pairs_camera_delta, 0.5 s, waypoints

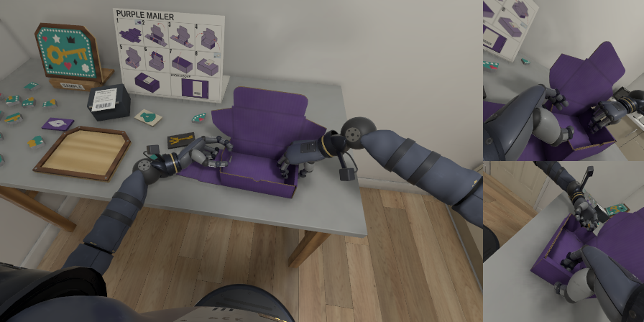R 152 40 668, -3 57 82, -98 -19 9, 20, tips 15 30 123, 23 65 125, 6 64 125, -10 44 56, -22 41 52. L -46 -17 659, 97 26 5, -20 85 -49, 40, tips 15 -20 124, 24 -75 125, 6 -76 125, -10 -40 66, -21 -39 60. Base. Camera 602, 0 -59 -81

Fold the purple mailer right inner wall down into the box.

R: position x=+2 y=-3 z=-6 rotation rx=-3.4 ry=+9.2 rz=-6.9 grip=-20 thumb thumb_x=+4 thumb_y=+35 thumb_z=-14 index index_x=-2 index_y=-17 index_z=-6 middle middle_x=+0 middle_y=-17 middle_z=-7 ring ring_x=+0 ring_y=-2 ring_z=+2 little little_x=+1 little_y=-1 little_z=+2 | L: position x=+1 y=+0 z=+4 rotation rx=-0.3 ry=+0.0 rz=+0.0 grip=+2 thumb thumb_x=-3 thumb_y=+2 thumb_z=+1 index index_x=+0 index_y=+0 index_z=+0 middle middle_x=-1 middle_y=+1 middle_z=-1 ring ring_x=+0 ring_y=+0 ring_z=+0 little little_x=+0 little_y=+0 little_z=+0 | base forward=+0 left=+0 turn_left=+0.0
